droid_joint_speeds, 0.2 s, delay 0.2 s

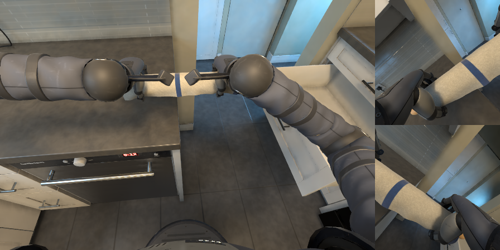R joints 53 32 -49 129 20 -102 58, 527 -115 1038, 29 0 -96, 96 0 29, 48, tips 14 15 124, 21 78 126, 4 78 126, -13 71 122, -28 72 109. L joints 101 42 -102 129 39 -81 95, 527 110 1038, 29 0 -96, -96 0 -29, 52, tips 14 -11 124, 21 -78 125, 4 -79 126, -13 -73 122, -28 -74 109. Torso joints 695. Base. Camera 125 -4 1396, 58 -3 -81, -5 -100 0

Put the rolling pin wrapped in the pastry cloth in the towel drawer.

[0.00, -0.01, 0.00, 0.00, 0.00, -0.01, 0.00, 0.66, 0.000, 0.000, 0.000, 0.000, 0.000, 0.000, 0.000, 0.000, 0.000, 0.000, 0.000, 0.000, 0.000, 0.000, 0.000, 0.00, 0.01, 0.00, 0.01, 0.00, 0.00, 0.00, 0.61, 0.000, 0.000, 0.000, 0.000, 0.000, 0.000, 0.000, 0.000, 0.000, 0.000, 0.000, 0.000, 0.000, 0.000, 0.000, 0.000, -0.176, 0.010, -0.61]
